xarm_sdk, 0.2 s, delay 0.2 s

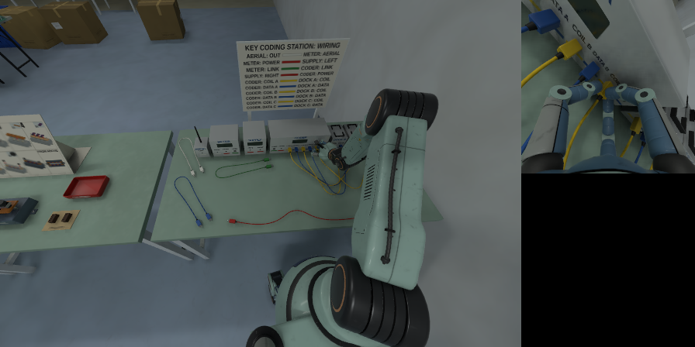R 611 -239 51, 81 1 -59, 19 -95 24, 10, tips 0 -19 145, 3 2 139, -15 9 145. Base. Head -11 56. Camera 39 196 767, 54 -11 -83, -19 -98 0
arm.set_servo_cartesian([610.8, -239.0, 50.5, 157.9, -50.4, 28.6])
arm.set_gripper_position(63)
arm.move_thumb(0.0, -18.6, 145.0)
arm.move_index(3.1, 1.6, 138.9)
arm.move_middle(-15.1, 9.1, 145.2)
base.move(0.0, 0.0, 0.0)
head.move(-11.2, 56.3)

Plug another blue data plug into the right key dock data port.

arm.set_servo_cartesian([610.1, -238.9, 51.4, 157.9, -50.4, 28.7])
arm.set_gripper_position(143)
arm.move_thumb(0.0, -21.7, 146.3)
arm.move_index(15.7, 9.3, 144.8)
arm.move_middle(-18.8, 10.7, 146.2)
base.move(0.1, 0.0, 0.0)
